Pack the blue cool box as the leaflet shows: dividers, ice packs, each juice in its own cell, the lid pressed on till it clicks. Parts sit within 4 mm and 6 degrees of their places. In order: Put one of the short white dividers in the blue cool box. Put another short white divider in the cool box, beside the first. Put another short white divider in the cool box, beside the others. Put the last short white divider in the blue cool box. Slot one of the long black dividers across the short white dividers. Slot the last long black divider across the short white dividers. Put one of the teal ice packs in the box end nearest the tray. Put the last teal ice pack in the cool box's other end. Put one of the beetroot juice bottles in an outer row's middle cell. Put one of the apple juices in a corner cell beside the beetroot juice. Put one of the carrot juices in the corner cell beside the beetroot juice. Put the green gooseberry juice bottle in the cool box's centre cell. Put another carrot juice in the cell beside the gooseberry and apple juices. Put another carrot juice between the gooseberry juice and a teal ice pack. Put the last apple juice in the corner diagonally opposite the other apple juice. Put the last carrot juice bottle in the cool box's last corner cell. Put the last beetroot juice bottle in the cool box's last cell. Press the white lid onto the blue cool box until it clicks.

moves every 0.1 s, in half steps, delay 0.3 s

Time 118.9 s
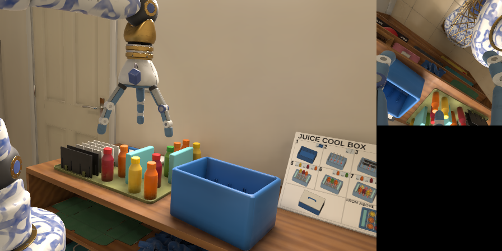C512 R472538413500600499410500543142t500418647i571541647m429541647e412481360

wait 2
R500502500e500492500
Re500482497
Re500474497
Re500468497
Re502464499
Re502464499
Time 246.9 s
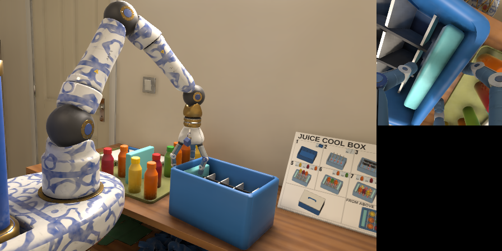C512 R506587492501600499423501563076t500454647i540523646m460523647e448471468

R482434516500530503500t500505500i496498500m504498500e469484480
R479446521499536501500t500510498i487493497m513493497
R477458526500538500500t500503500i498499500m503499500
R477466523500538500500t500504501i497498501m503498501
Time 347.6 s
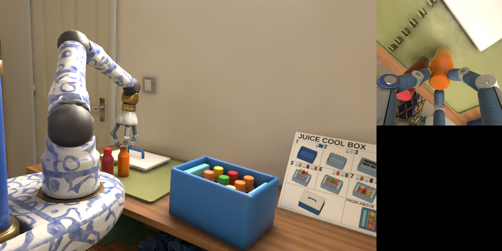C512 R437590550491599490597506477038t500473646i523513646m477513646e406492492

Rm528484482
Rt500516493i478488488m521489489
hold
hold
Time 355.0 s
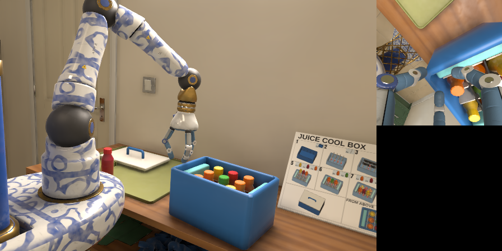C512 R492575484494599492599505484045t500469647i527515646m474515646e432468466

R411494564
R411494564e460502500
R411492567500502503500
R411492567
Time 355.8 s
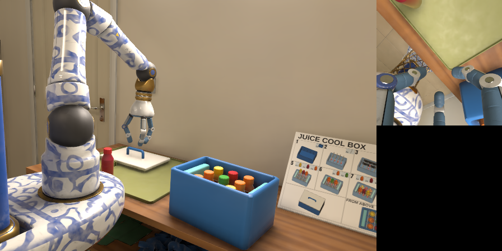C512 R453572513493599490598505483046t500469647i527515646m473516646e415468464

R413494565e458526526
R415494563
R431494553
R451496538
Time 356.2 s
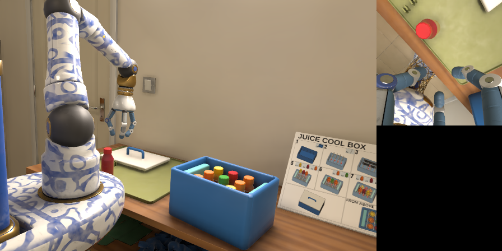C512 R434570528493599490598506482046t500469647i527515646m473516646e406472469

R475498520
hold
R500500500
hold
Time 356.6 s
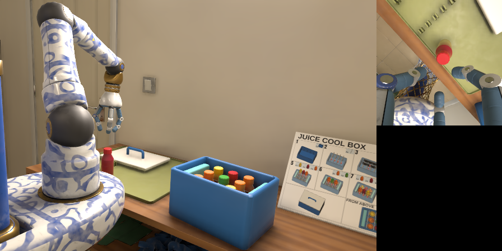C512 R422569537492599490598506482046t500469647i527515646m473516646e401476472

hold
hold
R503520500
R503542500
R501556501
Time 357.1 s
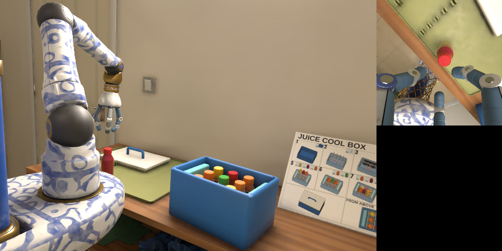C512 R422569537492599490598506482046t500469647i527515646m473516646e401476472

R501558501
R503550500
R503542500t500502500i498499500m502499500
R501536501t500505499i495497499m506497499e492518517
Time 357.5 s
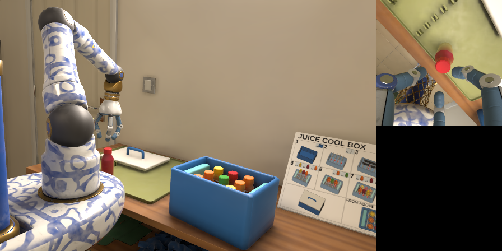C512 R422581537492599490598506482046t500469647i527515646m473516646e400480477

R500530500t500502500i499500500m501499500
R499518499t500505498i494497498m506496498
Rt500499501i501501501m499501501
Rm498501501
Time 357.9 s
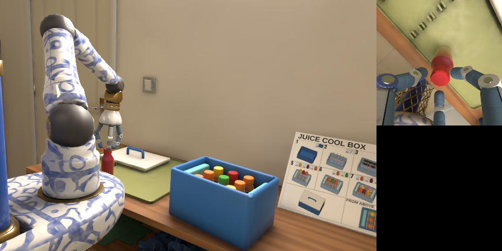C512 R423589537492599490598506482039t500472646i524514646m476514646e399483481

Rt500500501i500500501m500500501
Rt500505500i496498500m504498500
Rt500506500
Rt500505500i496498500m504498500
Rt500505500i501500500m504498500
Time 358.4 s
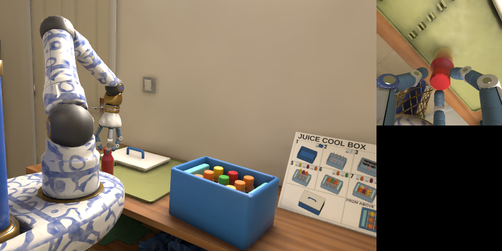C512 R423590537492599490598506482038t500472647i524514646m477514646e399484481

Rt500505498i494496498m506497498
Rt500515493i480488490m518489490
Rt500519490i474485485m524485485
hold
Rm523487486
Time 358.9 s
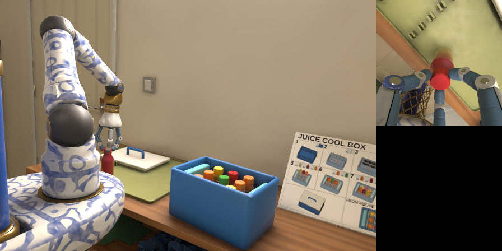C512 R423590537492599490598506482030t500478647i521512647m480512647e399484481

Ri477487486
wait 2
R500476500
R500450500
R501428499
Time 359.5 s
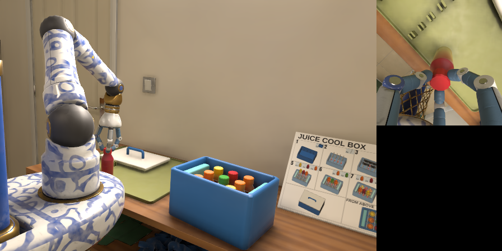C512 R423590537492599490598506482028t500480646i520512646m481511646e399484481

R501412499t500519490i475486485m525486485
R500400500t500521489i472484482m528484482
R500394500t500524487i469483479m530483479e513474467
R503392497t500525486i468482478m532482477e513478470
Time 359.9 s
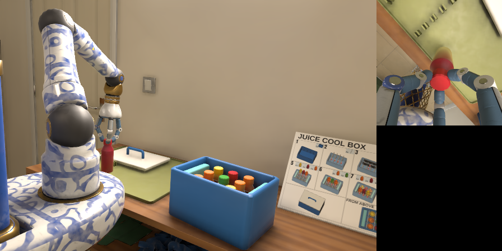C512 R423575537492599491598506482028t500480646i520512646m481511646e401477474

R511398491
R539424472
R566454450
R580478439
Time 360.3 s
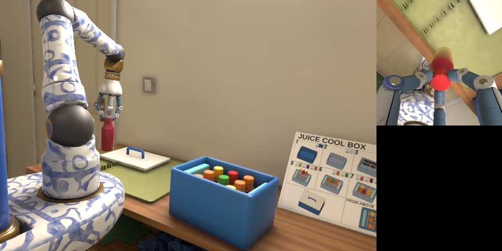C512 R424552536492599491598506482027t500480646i519512646m481511646e405471466

R586492436
R587498435
R587498435499498499500
R587498435e534488469
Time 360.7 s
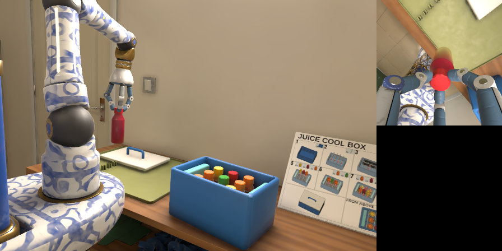C512 R440546524491599491598507482027t500480646i519512646m481511646e414465456

R589498433e531490472
R587500435e534492474
R589500433
R589498433
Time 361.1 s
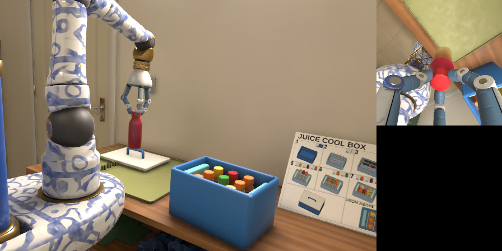C512 R459546509491599491598507483027t500480646i519512646m481511646e423461448

R587498435
R589498436499498499500
R589498436
R587498435
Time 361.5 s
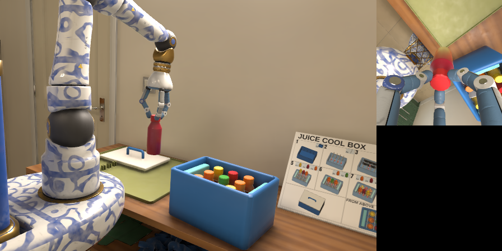C512 R478546494491599491598507483027t500480646i519512646m481511646e430460444

R587498435
R589498436
R589500436
R589500433499498496500
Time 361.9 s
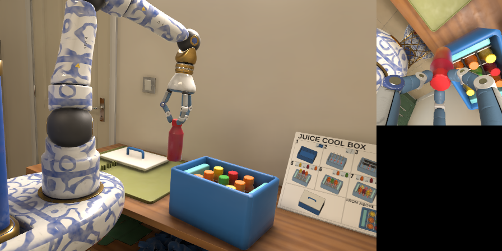C512 R498545479491599491598508483027t500480646i519512646m481511646e432462451

R586498436
R571498449e548522534
R551500463
R527500482
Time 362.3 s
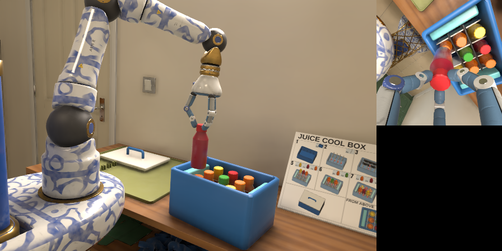C512 R517545465491599491598507484027t500480646i519512646m481511646e443466460

hold
R501498499
hold
R500502500
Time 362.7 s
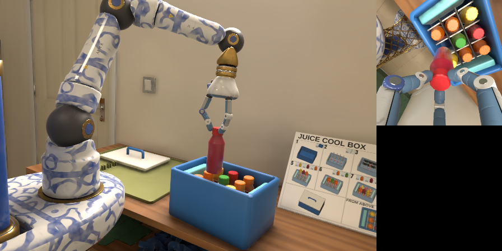C512 R523546460492599491599507484027t500480646i519512646m481511646e448469463

R499520501501500499500
R499538501503500497500t500524487i467483477
R499552499
R500560497501500499500
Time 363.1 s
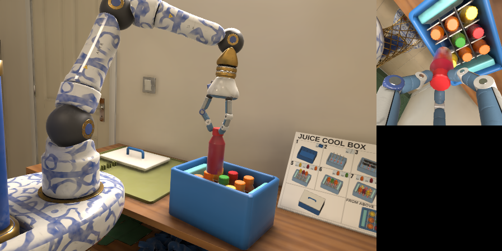C512 R523548460493599491599506484027t500480646i519512646m481511646e448469463

R500550500
R500534500
R500524500
R500522500
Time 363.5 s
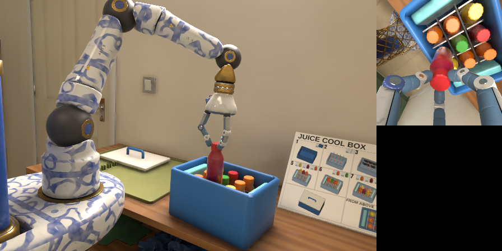C512 R523560460493599492599505484027t500480646i519512646m481511646e450471466

R500512500
hold
hold
R500522500
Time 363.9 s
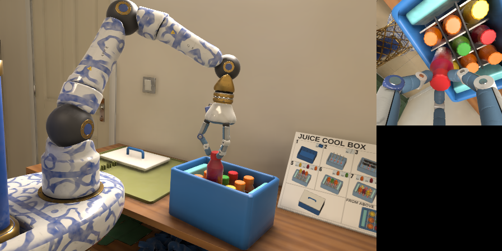C512 R523565460493599492599505484027t500480646i519512646m481511646e452472467

R500550500
R500566500i468482477m533483477
R500570500e526528528
R499560499
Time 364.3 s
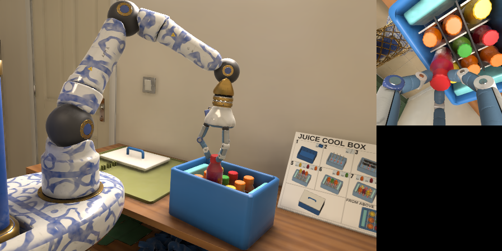C512 R523570460494599492599505484027t500480646i519512646m481511646e454473469

R500546500
R500532500
R500522500500500500500t500518491i474486484m526486484
Rt500506497i490495496m510495496
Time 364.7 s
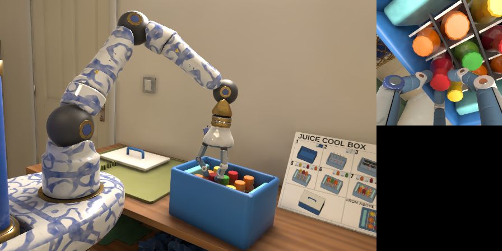C512 R523584460493599492599505484027t500480646i519512646m481512646e459479474

Rt500499500i501500500m500501500
Rt500499500i501501500m499501500
Rt500499500i501501500m499501500
Rt500499500i502501500m499501500
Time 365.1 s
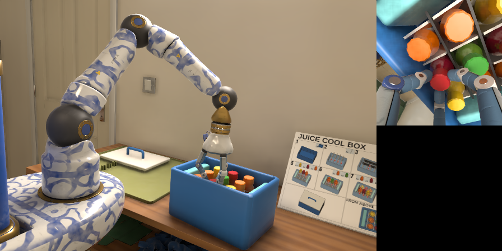C512 R523587460494599492599505484030t500478646i520512646m480512646e460480474

Rt500498500i502501500m498500500
Rm498500499
Ri502502500
hold
Ri502502500
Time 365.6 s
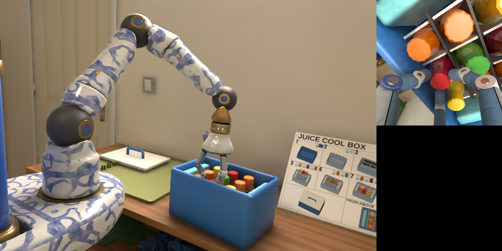C512 R523587460494600492599505484033t500476646i522513646m479514646e460480474

Ri502501500
hold
Ri503501501m498499501
Rm497499501
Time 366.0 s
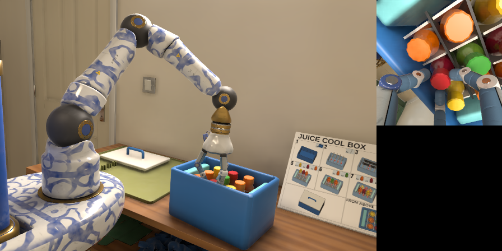C512 R523587460494600492599505484034t500475646i522514645m479514645e460480474

hold
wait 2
R499480499
R499456499t500497500i504502501m495500501
R497434503501492501500t500491500i507504500m491504500
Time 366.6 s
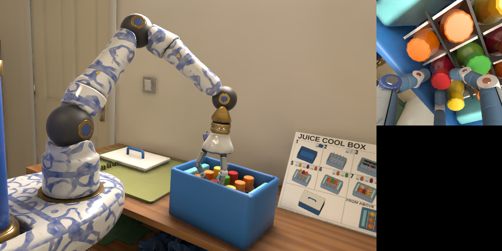C512 R523587460494600492599505484035t500475646i523514646m478514646e460480474

R496426507501480501500t500485500i511506500m489507500
R494434511501472501500t500487500m490507500
R493446516503466503500t500492500i506503500
R492458517503464503500
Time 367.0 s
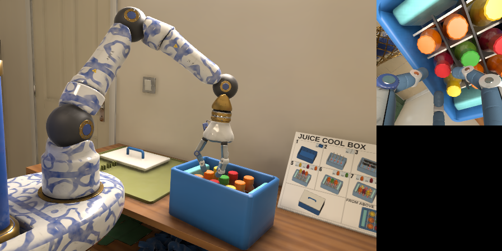C512 R523574460494600493600505492053t500466646i530518647m470516646e454474469

R490468516503464503500
R490478516503462503500
R492486517503462503500
R493492516501464501500
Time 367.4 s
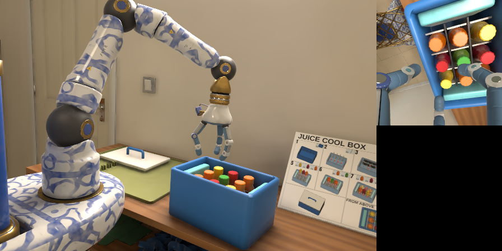C512 R521564464494600493598507519067t500459646i536521647m464521647e450469463

R492498514501464501500e493496496
R490500516504464501500e494496497
R492500517504464501500
R492500514503464500500
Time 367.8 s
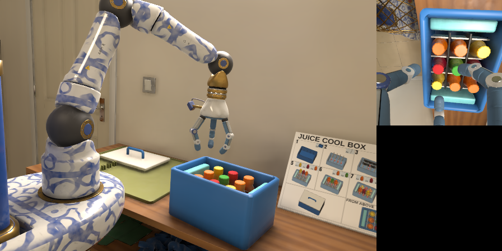C512 R519562467495600494588507546067t500459646i536521647m464521647e448468460

R492500514501464501500
R490500516503464503500
R492500517504464501500
R490498516503464500500
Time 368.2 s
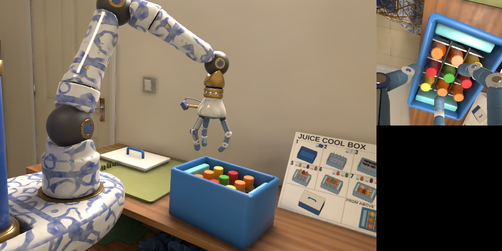C512 R517562471496600495572507569067t500459646i536521647m464521647e447467459

R492498514503464500500
R493500516503462500500
R493500516501464501500
R490500516501464501500
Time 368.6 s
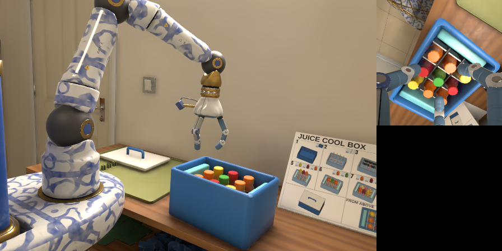C512 R515562475496600496549505587067t500459646i536521647m464521647e446466456

R490500516503464500500
R492500514503464500500
R492500517503462500500
R492500517501464499500
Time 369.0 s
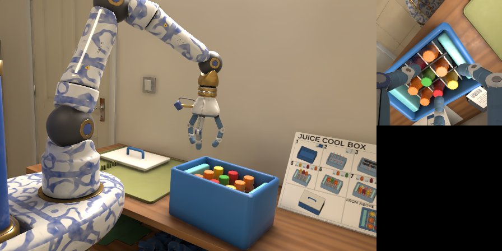C512 R514562478497600497523504597067t500459646i536521647m464521647e446465455

R492500514501464499500
R492500514503464500500
R493500516501464501500
R493500516501464501500
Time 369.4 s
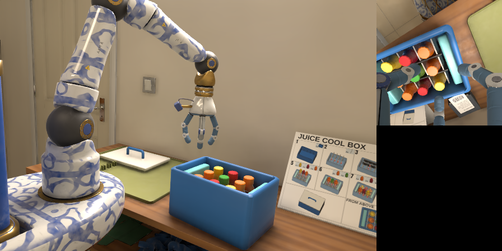C512 R512562482498600497494503600067t500459646i536521647m464521647e445465454

R490502516501462499500
R490506516501462499500
R490512516503464500500
R493522516503464500500
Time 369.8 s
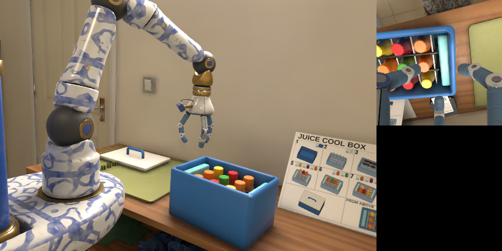C512 R510562485499600498465501594067t500459646i536521647m464521647e445464453

R492528514501464499500
R490536516501464499500
R492544514501466499500
R493544513501470499500e507512524
